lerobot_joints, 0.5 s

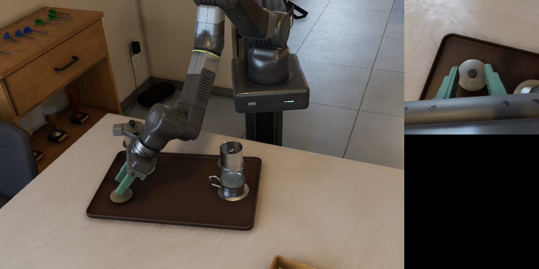R joints 28 62 74 -63 34 -78, 611 -455 52, 11 -62 -78, -98 -18 0, 40. Torso joints 413. Camera 1516 -164 822, -82 -6 -57, -1 100 -8
{"j1.pos": 28.2, "j2.pos": 61.9, "j3.pos": 74.1, "j4.pos": -62.6, "j5.pos": 33.9, "j6.pos": -77.7, "grip.pos": 37, "t1.pos": 412.9}

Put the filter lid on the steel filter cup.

{"j1.pos": 28.8, "j2.pos": 63.8, "j3.pos": 73.2, "j4.pos": -63.9, "j5.pos": 33.2, "j6.pos": -76.6, "grip.pos": 9, "t1.pos": 412.9}
